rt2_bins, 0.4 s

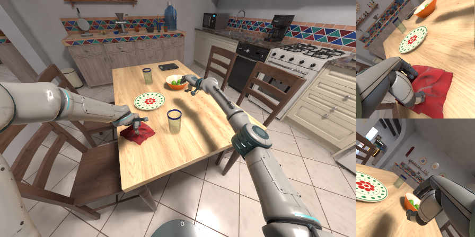R 850 -67 157, 52 35 -78, 65 42 63, 45, tips 15 18 122, 21 77 123, 4 77 123, -13 78 119, -28 80 107. L 587 205 45, 0 0 -100, -99 -14 0, 47, tips 15 -17 122, 21 -78 123, 4 -78 123, -13 -79 120, -28 -81 107. Camera 132 -3 544, 73 -3 -69, -4 -100 0

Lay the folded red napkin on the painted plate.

0 128 128 128 128 128 128 133 128 128 128 128 128 128 128 128 128 128 128 128 128 128 128 162 135 146 130 111 133 91 128 130 128 128 126 128 128 126 128 128 126 128 128 126 127
